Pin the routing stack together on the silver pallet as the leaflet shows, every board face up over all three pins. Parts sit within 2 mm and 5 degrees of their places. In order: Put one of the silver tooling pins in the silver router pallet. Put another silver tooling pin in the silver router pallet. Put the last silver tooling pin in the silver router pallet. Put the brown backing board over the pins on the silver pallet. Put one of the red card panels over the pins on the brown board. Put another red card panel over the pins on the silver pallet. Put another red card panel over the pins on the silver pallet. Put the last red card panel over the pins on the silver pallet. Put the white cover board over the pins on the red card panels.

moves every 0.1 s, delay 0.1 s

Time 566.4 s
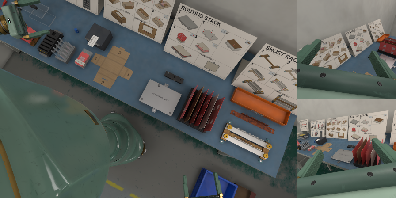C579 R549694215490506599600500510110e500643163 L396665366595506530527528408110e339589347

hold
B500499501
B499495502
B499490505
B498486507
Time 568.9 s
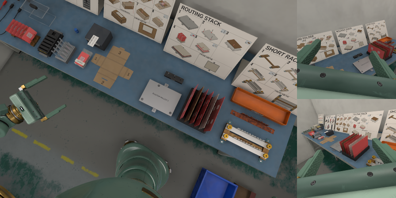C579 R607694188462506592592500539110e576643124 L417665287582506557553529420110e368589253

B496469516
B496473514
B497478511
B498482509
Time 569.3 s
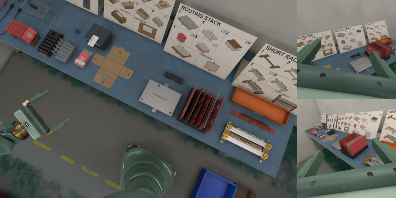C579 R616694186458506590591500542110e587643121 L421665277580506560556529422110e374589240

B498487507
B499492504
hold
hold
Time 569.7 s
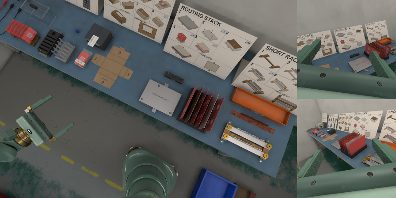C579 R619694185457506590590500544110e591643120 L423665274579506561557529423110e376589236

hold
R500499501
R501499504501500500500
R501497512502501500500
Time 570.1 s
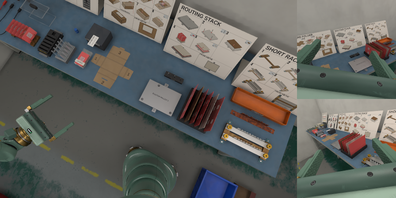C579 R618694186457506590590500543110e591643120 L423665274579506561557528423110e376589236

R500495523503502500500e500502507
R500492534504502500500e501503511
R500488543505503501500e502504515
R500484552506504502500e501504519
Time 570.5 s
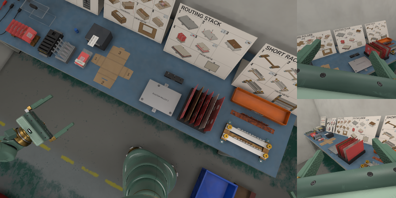C579 R619691199459500591591498541110e591644125 L423665274579506561557528423110e376589236

R500478560507505504500e501504523
R499471568508505506500e502504526
R496464575509506508500e502503529
R493456580509506510500e501502532
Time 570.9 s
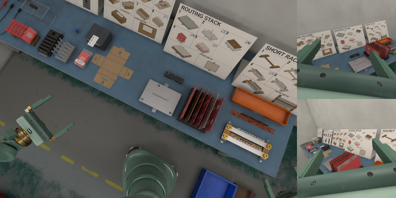C579 R618679227466486593594501534110e592645136 L423665274579506561557528423110e376589237

R490448583508506514500e501500535
R485441584507505517500e502497538
R479436584506503521500e502494541
R472433582504500524500e502492543
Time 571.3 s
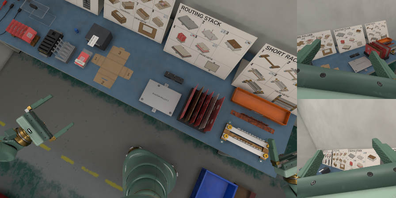C579 R613655262477469592593520530110e593644152 L423665274579506561557528423110e376589236

R464433578500498526500e502489544
R459436572496496525500e502485542
R456443564492495523500e503481540
R455453555487495520500e504479537
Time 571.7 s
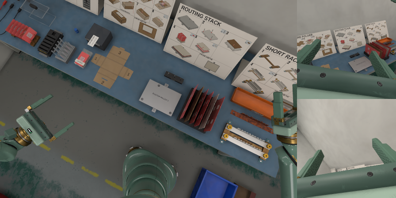C579 R597629292483465592579552534110e594638171 L423665274579506561557528423110e376589236

R455462547483495517500e504477534 L500499499
R454470539481495514500e504475532
R450477531479495511500e504473530
R447484523476495508500e504471529
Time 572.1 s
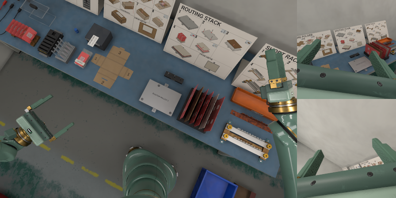C579 R577616310482486597563575523110e595628184 L423665274579506561557528423110e376589236

R444490514474494506500
R444496504474494502500
R447502494474495498500
R452507486473496495500e501466522
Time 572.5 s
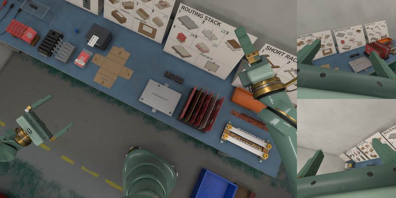C579 R554614313474521594558581498110e596616195 L423665274579506561557528423110e376589236

R459511479474497492500e501464520
R467514473475497488500e500464518
R476515469477498486500e498466516
R485514467478499484500e497468514
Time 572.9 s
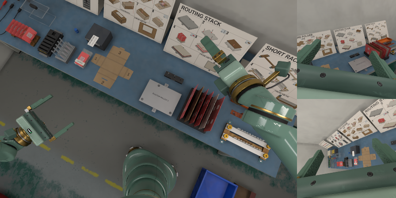C579 R539620302477556580570567473110e596602202 L423665274579506561557528423110e376589236

R493512466480500482500e496468513
R499510467483501481500e495472511
R504508469485501481500e495474509
R508506472487501482500e496474507
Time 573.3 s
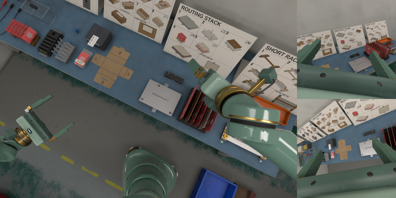C579 R538625289496577563583538459110e595590207 L423665274579506561557528423110e376589236

R511503475489501483500e497477505
R513500478491501484500
R513499482493501485500
R511498485495501488500
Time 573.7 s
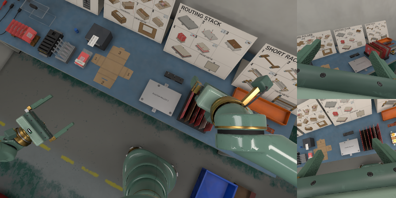C579 R543626279515584552588512455110e594582208 L423665274579506561557528423110e376589237

R509497489496501491500
R507497492497500493500
R504498495498500495500
hold
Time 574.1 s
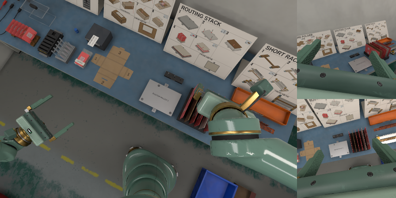C579 R546625275525584549589501454110e593578209 L423665274579506561557528423110e376589237

hold
hold
L500500500501500501500
L501504501504500504500
L503509504509500510500
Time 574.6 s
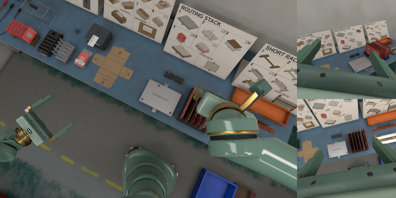C579 R546625275525584548589500454110e593578209 L423665274579507561557530423110e376590236

L504515506515501517500
L506520509521502523500
L508526512525503528500e501519493
L512531515527504533500e504519498
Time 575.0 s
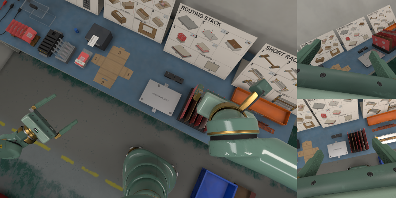C579 R546625275525584548589500454110e593578209 L425672277577511562544562435110e376596233

L516535518529505537500e506523499
L519538520530507539500e508526498
L522539522529509540500e511528501
L526538524528511541500e514528505
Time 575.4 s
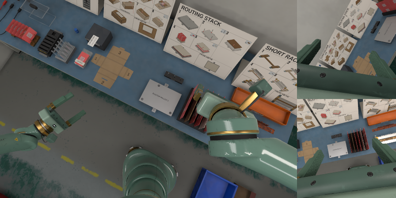C579 R546625276525584549589500454110e593577209 L432687286573523564497595469110e379607232

L530535524527514540500e516526507
L532531523525515537500e518523509
L532527522522515534500e519521511
L530522520519515530500e518517512
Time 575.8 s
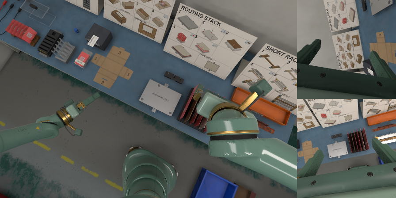C579 R546625275525584549589500454110e593577209 L445702296569537563445582512110e387618236

L527516517516514526500e516513511
L523511514512512520500e514510509
L517507510509509515500e510506507
L510504505505506509500
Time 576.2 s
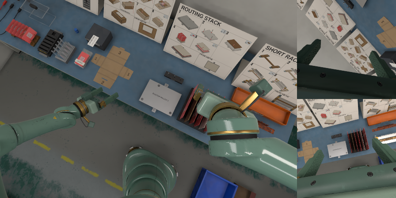C579 R546625276525584549589500454110e593577209 L456708303566546559426554540110e393623240

hold
L500500500
hold
hold
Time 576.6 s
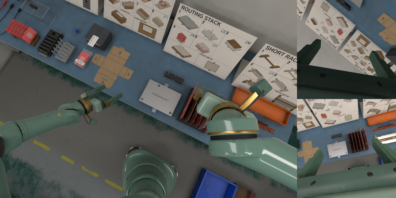C579 R546625276525584548589500454110e593578209 L457709304565548558425549544110e394623240

hold
hold
hold
L500499499
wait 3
L501500500
L503501501502501502500
L507502503504504506500
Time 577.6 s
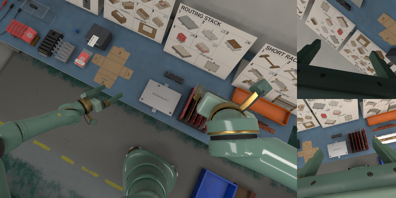C579 R546625275525584548589500454110e593578209 L458709304565548558424548545110e394623240

L513503507506507510500
L518504511509511513500e513505510
L524505514512514517500e517505514
L530505517515518521500e521506516
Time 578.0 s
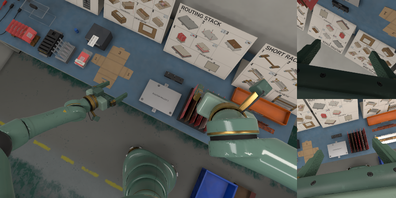C579 R546625275525584549589500454110e593577209 L465711308564553555425527561110e399626244

L536504519516521524500e524507517
L540500521518525527500e528505520
L543496522520529529500
L546490524522533530500e535499524
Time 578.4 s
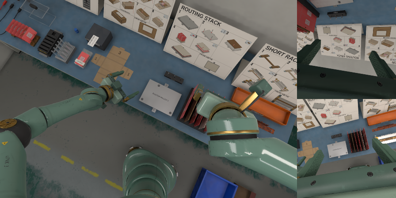C579 R546625275525584549589500454110e593577209 L482712316561563548450483585110e411628252

L548485526523536532500e538495526
L549479526524539533500e541491527
L547472526524541533500e542486527
L545465525524543532500e542481526
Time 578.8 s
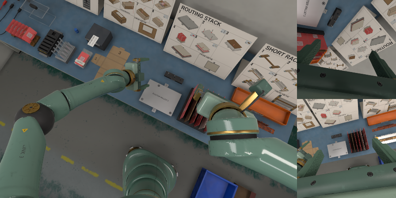C579 R546625276525584548589500454110e593578209 L502703327554574540517444581110e428624262

L541459525524544532500e542476524
L537455523523543532500
L532451521521541531500
L527450519519539529500
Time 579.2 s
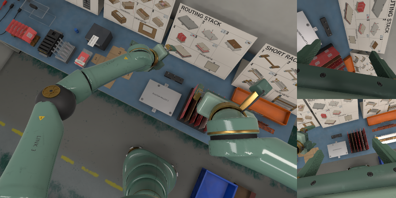C579 R546625276525584548589500454110e593577209 L518685336541583537580448530110e445613271

L522449517518536527500
L517451514516533525500
L513455511513528523500
L510460509510523519500
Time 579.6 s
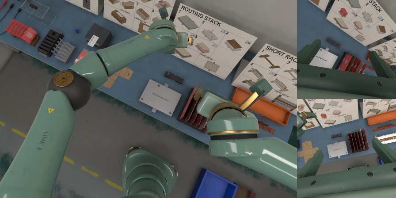C579 R546625276525584548589500454110e593577209 L526665342528587540595480477110e456601275

L508468507508518515500
L505476505506513511500e510483502
L502485502503508507500
L500493501501503503500
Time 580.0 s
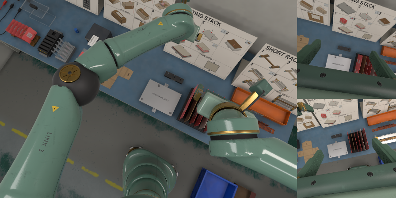C579 R546625275525584548589500454110e593578209 L529654344521588543590499456110e461594276

hold
L500500499
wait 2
R500501499 L500501499
R500504499e500505500 L500503500e500507499
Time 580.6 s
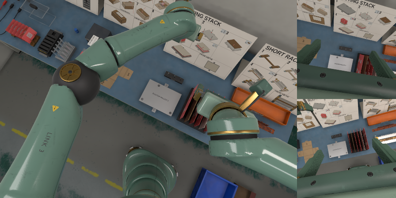C579 R546625276525584549589500454110e593578209 L529654344521588543590500456110e461594276

R500507499e500508500 L500507500e500513499
R500510500e500509500 L500511499e500516499
R500513500e499511500 L500513499e500518499
R500517500e499514501 L500516500e500520499
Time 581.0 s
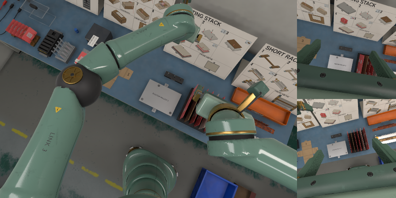C579 R546629276525584548589500454110e593581209 L529658344521588543590500456110e461600276

R500521499e500517500 L500521499e500524499
R500523499e500519500 L500523500e501526499
R500523499e500520501 L500523500e500525499
R500523499e500521501 L500523500e500525500
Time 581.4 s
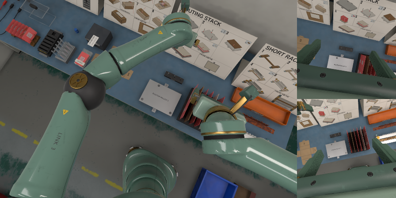C579 R546638275525584548589500454110e593589209 L529667344521588543590500456110e462611275

R499522499e500521501 L500522499e499526500
R499522500e500521501 L500522499e499526500
R500523500e500522501 L500523500e499526500
R500524500e500523501 L500524500e500526500
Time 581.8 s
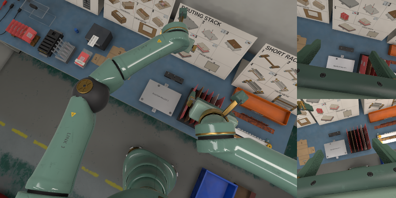C579 R546648276525584548589500454110e593598209 L529677344521588543590500456110e461622275

R500523499e500522501 L500523499e499526500
R500522499e500521501 L500522499e499525500
R500520499e501519501 L499521500e499523500
R500520499e500519501 L500520499e499522501
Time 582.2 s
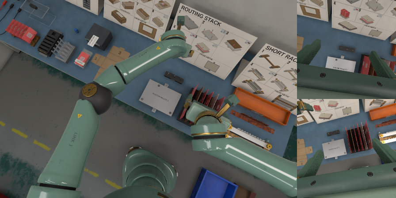C579 R546658276525584548589500454110e593607210 L529687344521588543590500456110e461632275

R500521500e500520501 L500521499e499523501
R500521500e500520501 L500521499e499524501
R500520500e500520502 L500520500e499523501
R500520499e501520502 L500520500e499523501
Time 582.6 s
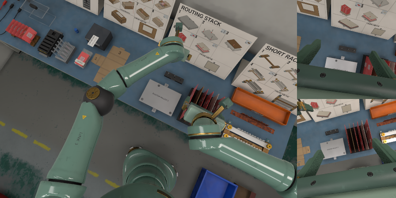C579 R546666276525584548589500454110e593616210 L529696344521588543590500456110e461642276

R500520499e501520502 L500520500e499523501
R500520499e500519502 L500520499e499523502
R499520500e500519502 L500520499e498523502
R499522500e500520502 L500522500e499524502
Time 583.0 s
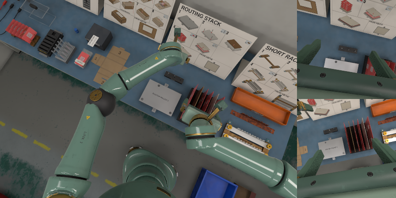C579 R546675276525584548589500454110e593624211 L529704344521588543590500456110e460652276

R500522499e501521502 L500522500e499524502
R500521499e501520502 L500520499e498523502
R500519500e501519502 L500519499e498522502
R500520500e501518503 L499520500e499522502
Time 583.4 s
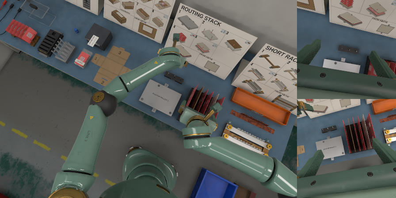C579 R546684276525584548589500454110e594632212 L529713344521588543590500456110e459661277

R500518499499500500500e501517503 L499519500e498521503
R500519499e501518503 L500520499e498522503
R500520500e501519503 L500520499e498523503
R500520500e501519503 L500519499e498523503
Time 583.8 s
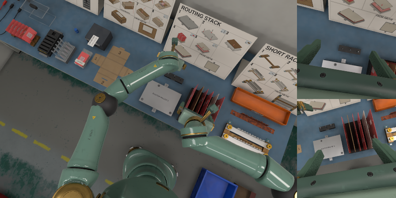C579 R546693276525584548589500454110e594640213 L529722344521588543590500456110e459671278

R499520499e502518503 L500519500e498522503
R499519499e502518503 L500519500e498522503
R500519500e502518503 L500520500e498523504
R500520500e502519504 L500521499e498524504
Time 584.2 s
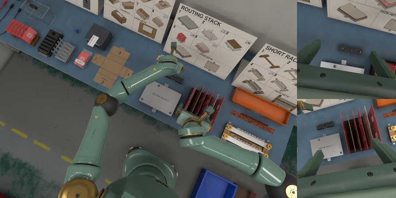C579 R546701276525584548589500454110e595648214 L529730344521588543590500456110e458680280

R500521500e502519504 L500521499e498524504
R500520500e502518504 L500520499e498524504
R500520499e502518504 L500519500e498524504
R500520499e502518504 L500520500e498524504
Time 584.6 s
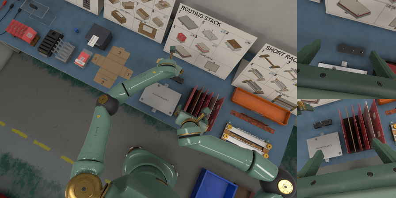C579 R546710276525584548589500454110e596655216 L529739344521588543590500456110e457690281

R500520500e502517505 L500520500e497523504
R499520500e502517505 L499520499e497524504
R499519499e502516505 L499519499e497523504
R500517499e502514505 L500517499e497522505
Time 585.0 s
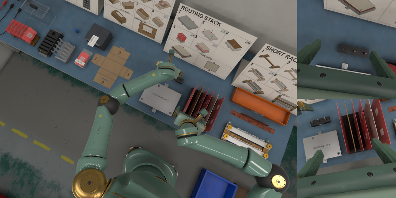C579 R546718276525584548589500454110e597663218 L529748344521588543590500456110e455700283

R500513499e502512505 L500513500e497521506
R499510499e501508504 L500509500e498516505
R499506499501500500500e500503502 L500505499e499510502
Re500499501 L500502499e500505500
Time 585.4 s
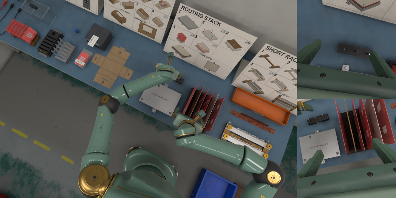C579 R546724276525584548589500454110e597666220 L529753345521588543590500456110e454707285

hold
hold
L500500500
hold
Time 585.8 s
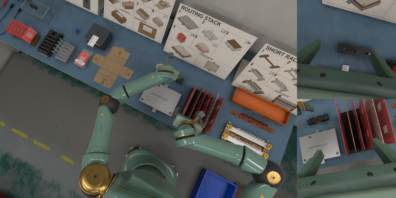C579 R546724275525584548589500454110e597666220 L529753344521588543590500456110e454707285

R500500499500500500460 L500500499500500500460
R500501499500500500460 L500501499500500500460
R500503498500500500460 L499502498500500500460
R499506495500499500460 L498505496500500500460
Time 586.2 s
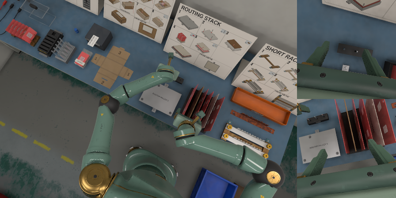C579 R546724275525584548589500454068e597666220 L529753344521588543590500456068e454707285

R499509493499499500460 L497508494500499500472
R499513492499499500478 L497511494
R499515492 L497514494500498500500
R499517494500499500500 L497516495
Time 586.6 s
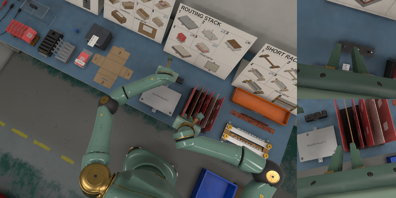C579 R546729273525584548589500455017e598668220 L528757342520588543590500457025e453710284

R499517496 L498516496
R500515498 L499514498
R500511499 L500510499
R500506499 L500505500
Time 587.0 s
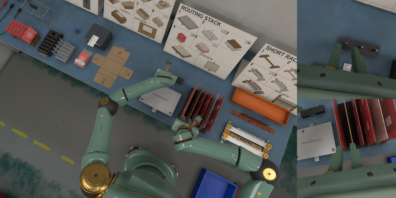C579 R545735271524584548589500455017e598673220 L527763341520588543591500458025e453712283

L500502500
hold
hold
R500500500
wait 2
